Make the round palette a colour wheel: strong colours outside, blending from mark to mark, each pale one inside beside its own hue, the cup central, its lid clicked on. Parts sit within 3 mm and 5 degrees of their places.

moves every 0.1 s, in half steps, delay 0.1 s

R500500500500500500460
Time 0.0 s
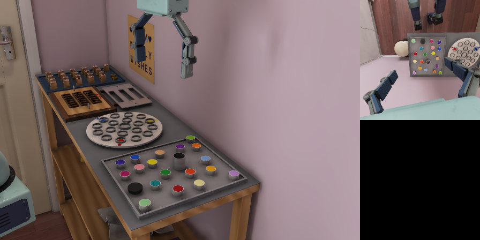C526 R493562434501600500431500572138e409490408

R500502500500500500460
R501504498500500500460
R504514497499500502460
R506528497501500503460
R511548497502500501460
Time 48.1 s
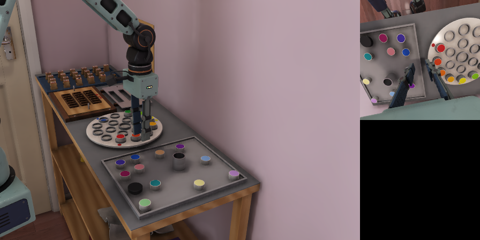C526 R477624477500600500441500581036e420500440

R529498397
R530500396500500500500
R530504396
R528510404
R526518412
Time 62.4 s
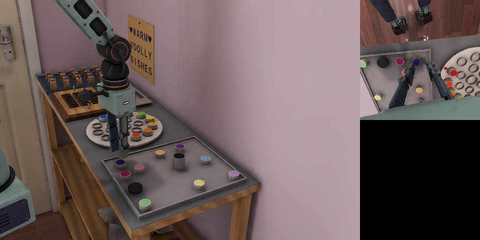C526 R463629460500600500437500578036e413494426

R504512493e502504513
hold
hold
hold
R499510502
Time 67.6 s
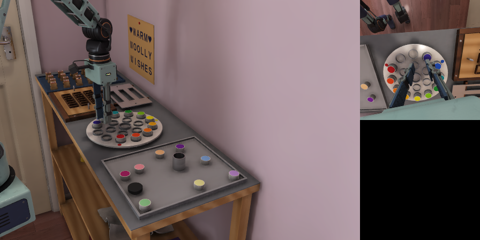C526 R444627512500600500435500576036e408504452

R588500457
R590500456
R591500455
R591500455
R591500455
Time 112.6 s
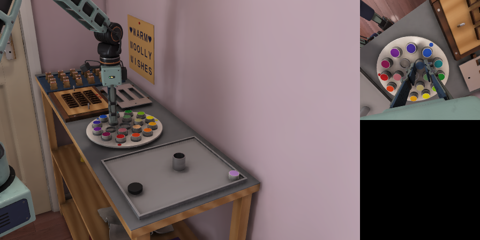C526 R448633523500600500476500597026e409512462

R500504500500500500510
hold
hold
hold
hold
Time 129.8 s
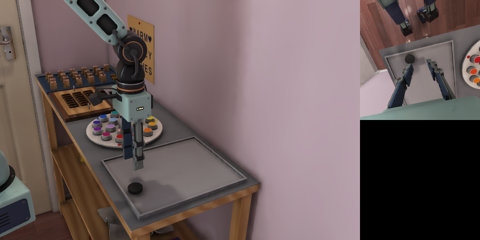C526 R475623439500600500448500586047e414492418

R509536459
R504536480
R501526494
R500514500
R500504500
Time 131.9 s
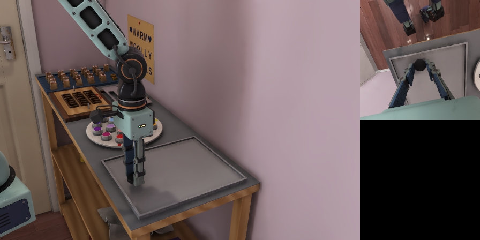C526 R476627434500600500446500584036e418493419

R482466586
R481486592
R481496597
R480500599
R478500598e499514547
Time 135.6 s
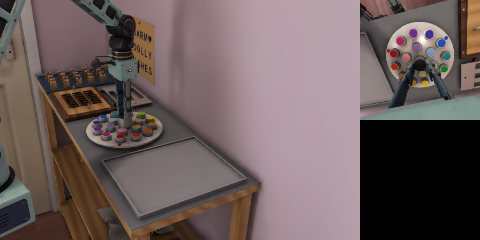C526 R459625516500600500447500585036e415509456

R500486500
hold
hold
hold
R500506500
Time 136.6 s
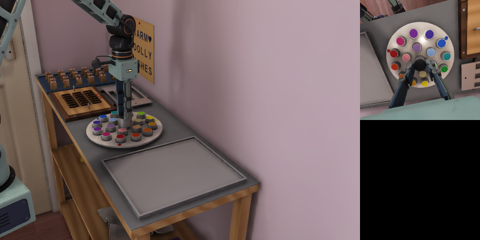C526 R459625516500600500446500584041e415509456

hold
hold
R500494500
R500482500500500500540
R500454500500500500540
R500430500500500500540
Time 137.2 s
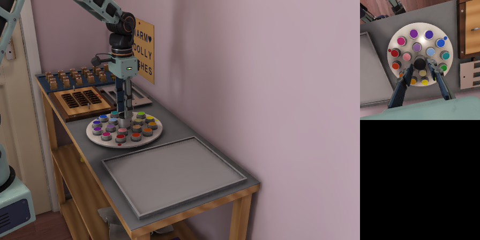C526 R459622516500600500446500584049e415508455

R500412500500500500540
R498408499500500500540
R500410500500500500540
R500420500500500500540
R500448500500500500530
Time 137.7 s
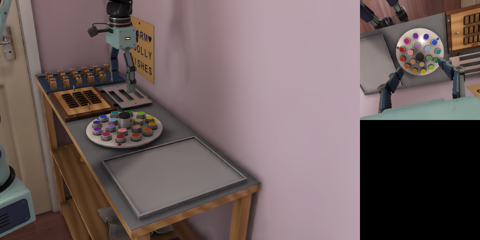C526 R459598516500600501446500584115e412502447

R500474500
R502490501
hold
hold
hold
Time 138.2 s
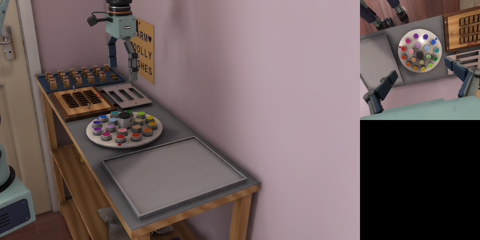C526 R459593516500600500446500584138e411501445

hold
hold
hold
hold
hold
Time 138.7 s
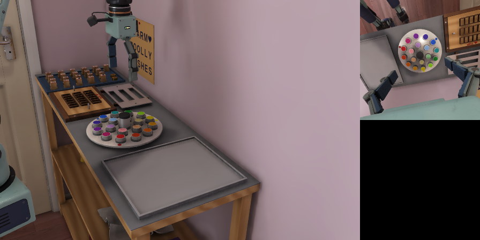C526 R459593516500600500446500584138e411501445

hold
hold
hold
hold
hold
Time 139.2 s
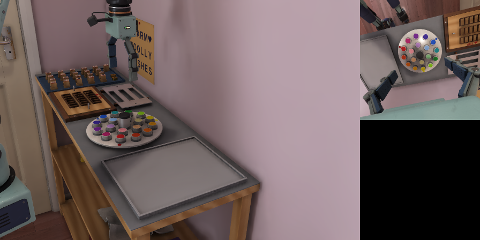C526 R459593516500600500446500584138e411501445

done
